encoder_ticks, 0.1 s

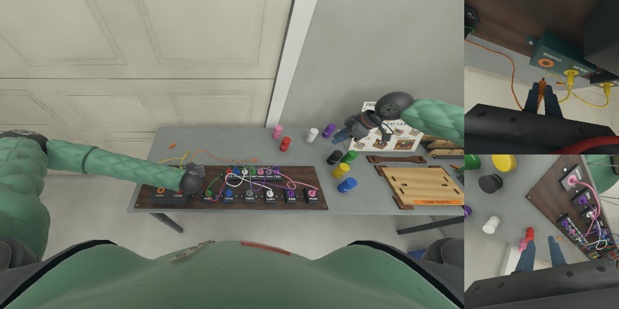R joints 58 87 -71 124 89 -62 -24, 585 -449 301, 17 30 -94, -86 51 0, 27. L joints 65 48 -117 131 -1 -91 118, 560 203 111, 74 20 -64, -25 97 0, 13. Torso joints 866. Base. Head 0 54. Camera 134 -3 815, 58 0 -81, 0 -100 0
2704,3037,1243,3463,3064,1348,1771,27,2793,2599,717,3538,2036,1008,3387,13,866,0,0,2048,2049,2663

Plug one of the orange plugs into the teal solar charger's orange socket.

2704,3037,1243,3463,3064,1347,1771,27,2788,2597,717,3532,2032,1012,3389,0,866,0,0,2048,2048,2662
